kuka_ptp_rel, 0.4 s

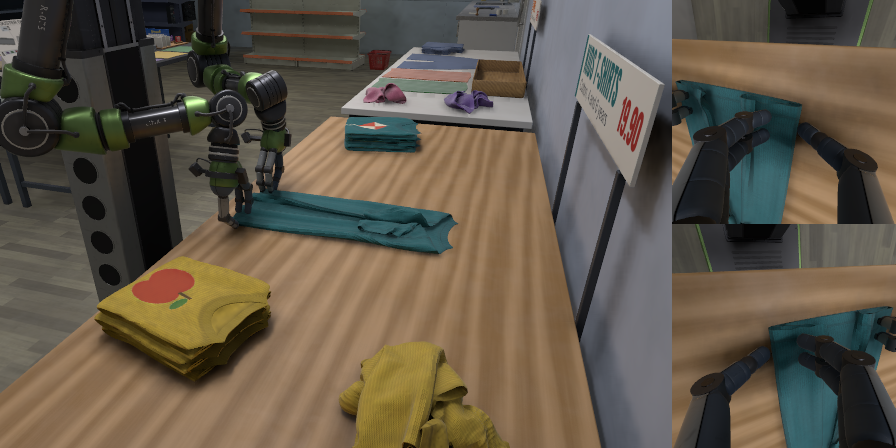R joints -37 -29 124 -17 -107 -56, 238 -93 26, 0 34 -94, 1 94 34, 30, tips 0 -24 145, 12 23 147, -12 23 147. L joints -39 -27 123 -17 -108 -55, 241 83 26, -1 -33 -94, 1 94 -33, 30, tips 0 24 145, 12 -22 147, -12 -23 146. Torso joints 672. Base. Camera 716 -988 504, -24 86 -45, 96 28 0

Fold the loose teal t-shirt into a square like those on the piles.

R: PTP_REL {A1 -0.04, A2 -0.03, A3 -0.15, A4 0.02, A5 0.15, A6 0.10}
R: GRIP(30.1)
L: PTP_REL {A1 -0.03, A2 -0.03, A3 -0.12, A4 0.03, A5 0.13, A6 0.08}
